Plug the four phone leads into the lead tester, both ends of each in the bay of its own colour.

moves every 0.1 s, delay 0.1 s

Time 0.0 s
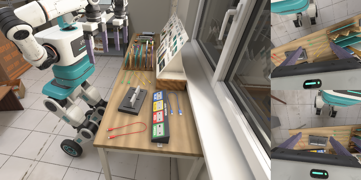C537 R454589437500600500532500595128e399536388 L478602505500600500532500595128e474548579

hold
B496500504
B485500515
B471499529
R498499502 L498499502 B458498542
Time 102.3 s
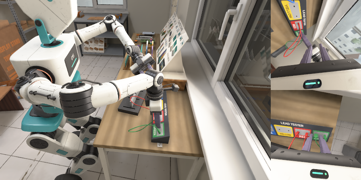C537 R528651379515599498489500401029e462571332 L527613406543531415579442519032e460571525

R500499500 L500501501
R498494500 L499503506
R495489501 L498506512501501499500
R493488503500499498500 L497507514503506496500
R493488504500498497500 L498508516506510493500
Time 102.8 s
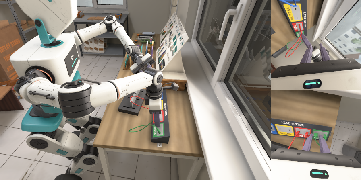C537 R526647379515599498489500401029e460569330 L526615409542532415578440516032e460580530

R493488505500497497500 L500508521507512491500
R493487506501497496500 L497506520507514490500
R492488507501497496500 L496507520507514490500
R492488508501497497500 L497506520508514490500
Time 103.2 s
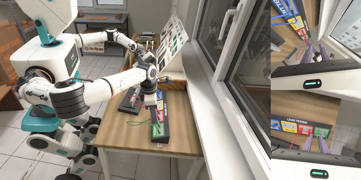C537 R523642381522598499493501400029e457567327 L525618418530536412570429495032e457597536

R492489509501497497500 L497505521508514490500
R492489510500497496500 L497505521508514490500
R491490511500497496500 L497506521508514490500
R491490512501497497500 L497506522508513490500
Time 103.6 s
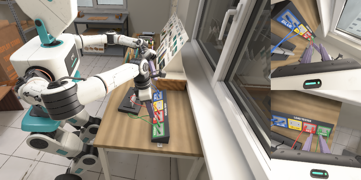C537 R519637385527596501498502400029e455565326 L523620427517544412555422472032e456600537

R491491512501497497500 L497505522508513490500
R491491513501497497497 L497504522508514490493
R491491514501498496500e497492502 L497505522508514490500
R491492515501498496500e497491502 L497505522508514490500
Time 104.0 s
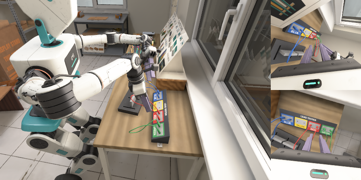C537 R515632392533594504503503400029e453562326 L522623439505554416532419450025e457599537

R491493515501497497500 L497505522508513490500
R491492516501496497500 L498506521509513491500
R491493516500497496500 L498506522509514491500
R491493516500497496500 L497506521508514490500
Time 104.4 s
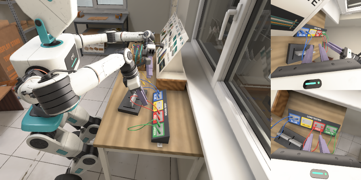C537 R511629398538592506507504400026e453560327 L521625447498563422511423437025e458596535

R491493517501497497500 L497506521508513490500
R490493518501497497500 L497506521508513490500
R490493518501497496500 L497507520509514490500
R491493518501497496500 L498507520509514491500
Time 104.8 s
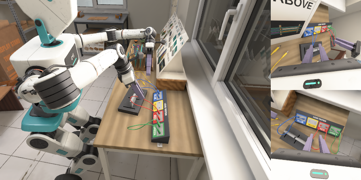C537 R507626406543590509512504401026e453557330 L519628457493573432485431429025e458593535

R491494517501497496500 L498507519508513491500
R491494518501497496500 L497509518508513490500
R490493519501497497500e501490511 L497510517508514490500
R490493518501497497500 L498509516508514490500
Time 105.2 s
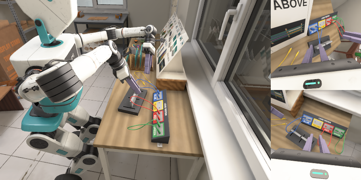C537 R502623415548587513517505402026e454554334 L518632466491583445457447427025e458591535

R490494517500497496500 L498510516508513490500
R491493518500497496500 L498511515508513490500
R491494518501497497500 L498512514509514491500
R491494518501497497500 L498513513509514491500
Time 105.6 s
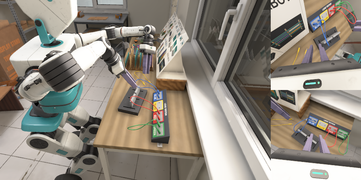C537 R498620422552584515521504402026e455550339 L517636472494589456438462432025e457590537

R491493517501497496500 L498514511508513490500
R490493517501497496500 L499515511508513490500
R490493517501497496500 L499516509508514490500
R491493516501497496500e498489513 L499517507508514490500
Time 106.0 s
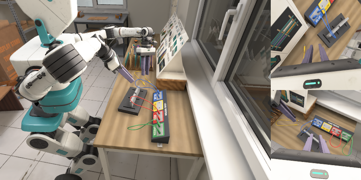C537 R494617429556581518526504404026e456547344 L517642477500595469420481443025e455591540

R491492516501497496500 L499518506508513491500
R491492516501497497500 L499519504507513491500
R492493514500498498500 L500519503505509494500
R493494512 L500517502
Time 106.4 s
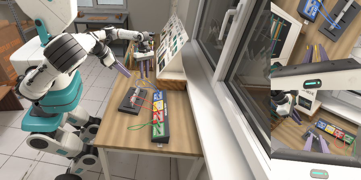C537 R490614436560577522530503405026e455543350 L516651479508597479408499460025e453593542

R495496507 L500510500
R499498502 L500504500
L500500500
R500500500
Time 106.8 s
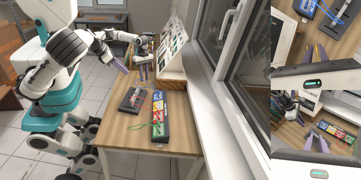C537 R489612439560577521530503405026e455542352 L516655479508598480408500461025e453594542

hold
L500503499
L501507498
L502513497
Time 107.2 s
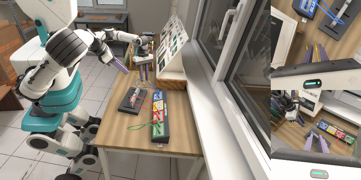C537 R488612439560577522530503405026e455542352 L516656479508598480408500460025e453595541

L502517496
L501516496500499499500
L501511498
L500506499
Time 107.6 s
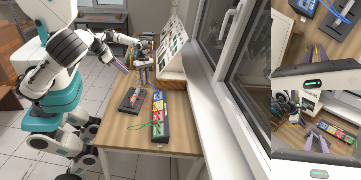C537 R488612439560577522530503405026e455542352 L517662478510597480408501460025e454598541

hold
hold
L500500500500500500474
hold
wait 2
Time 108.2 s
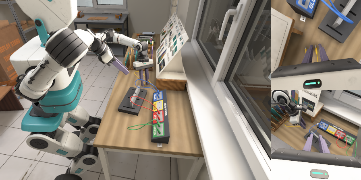C537 R488612439560577522530503405026e455542352 L517663478509597480409501460025e454598541

hold
hold
L500499500
R501502503 L500495500
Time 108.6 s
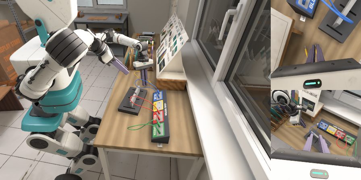C537 R488612439560577522530503405026e455542352 L517663478509597480409501460007e454598541

R502504507 L500489500500498501500
R503506511501500499500 L499485500501493502500
R504506513501500497500 L499484500501488503500
R504506514500500497500 L499484500502485504500
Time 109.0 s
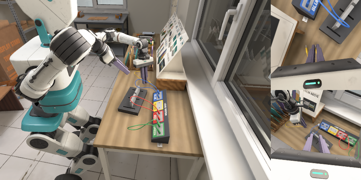C537 R490614443561576522530503405026e457542357 L517657478509598481413498450007e454595540

R504506516500500497500 L498485500502483504500
R505506516501500496500 L497487500502483504500
R504505516501499496500 L496489500502484504500
R504505517501499497500e502499518 L497490500502483504500e503489496
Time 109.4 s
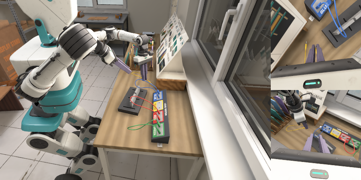C537 R492617450565572523531502405026e459543365 L516651478507599486429495430007e456591538

R504505517501500497500 L496491500502483504500
R504504517501500497500 L496492500502484504500
R504505517501500497500 L495494500502484504500
R504506516501500497500 L496495499501483504500
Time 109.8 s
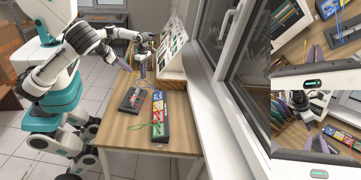C537 R494619458568569523531502405026e461543374 L514648478504599491450494414007e457588536

R504506516501500496500 L495496500501483504500
R504506516501500496500 L495497500502483504500
R504506515501500497500 L495498499502484504500
R504507514501499497500 L495498499502484504500
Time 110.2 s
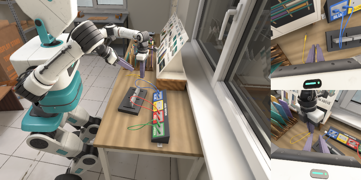C537 R495622465572565524531501405026e462545383 L511646477500600493475494403007e458586534

R505508513501499497500 L495498500502483504500
R504510513500500497500 L495499500502483504500
R504510512501500497500e499505518 L495499499502484504500
R504511510501500497500 L495499499502484504500
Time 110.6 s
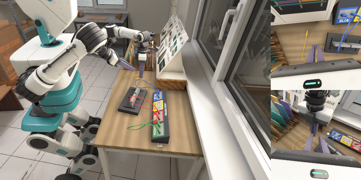C537 R497626471575562525531501405026e462548390 L509646477495600496501496400007e459585532

R505512508501500497500 L495499499502483504500
R505513507501500497500 L495499500501484503500
R504513506500500497500 L496499500501485503500
R503513504500500497500 L496499499501489503500
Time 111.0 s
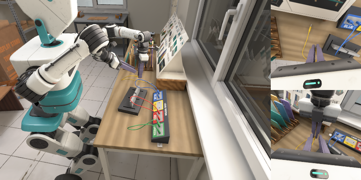C537 R499632474578558525531500405026e463552396 L507645477491600496526499403007e460585532

R503512503 L497499499501494502500
R502508501
L499500500
hold
